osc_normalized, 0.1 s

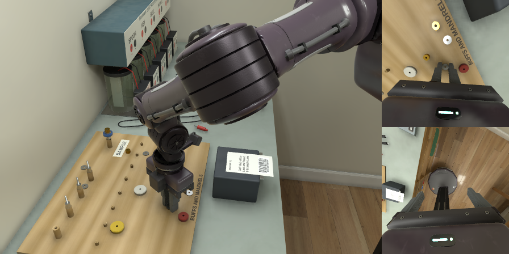R 300 -68 323, 0 0 -100, 0 -100 0, 110. L 163 503 21, 0 0 -100, -90 -44 0, 16. Base. Camera -377 631 635, 78 -25 -58, -30 -95 1

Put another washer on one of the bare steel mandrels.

[0.000, 0.000, 0.000, 0.000, 0.000, 0.000, -1.00, 0.000, 0.000, 0.000, 0.000, 0.000, 0.000, 1.00, 0.000, 0.000, 0.000]
